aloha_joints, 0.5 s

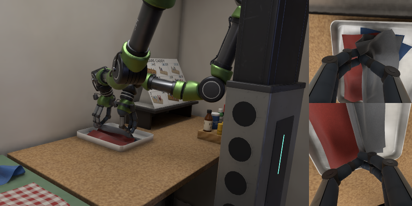R joints -26 9 89 25 -90 109, 479 -15 868, 3 -24 -97, 14 -96 24, 0, tips 0 -3 141, 12 3 143, -12 6 145. L joints -18 32 55 23 -71 109, 649 25 866, 7 23 -97, 13 -97 -22, 0, tips 0 5 142, 12 -6 145, -12 -7 145. Torso joints 715. Base. Camera -419 752 1226, 69 -70 -19, -71 -71 6
[-0.321, 0.554, 0.957, 0.407, -1.234, 1.898, 0.00, 0.000, 0.005, 0.142, 0.012, -0.006, 0.145, -0.012, -0.007, 0.145, -0.447, 0.162, 1.548, 0.432, -1.563, 1.908, 0.00, 0.000, -0.003, 0.141, 0.012, 0.003, 0.143, -0.012, 0.006, 0.145, 0.715, 0.000, 0.000, 0.000]

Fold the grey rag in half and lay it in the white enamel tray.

[-0.315, 0.552, 0.933, 0.389, -1.221, 1.887, 0.00, 0.000, -0.008, 0.135, 0.012, 0.005, 0.139, -0.012, 0.005, 0.139, -0.455, 0.167, 1.520, 0.439, -1.536, 1.905, 0.00, 0.000, 0.009, 0.135, 0.012, -0.004, 0.140, -0.012, -0.006, 0.139, 0.715, 0.000, 0.000, 0.000]
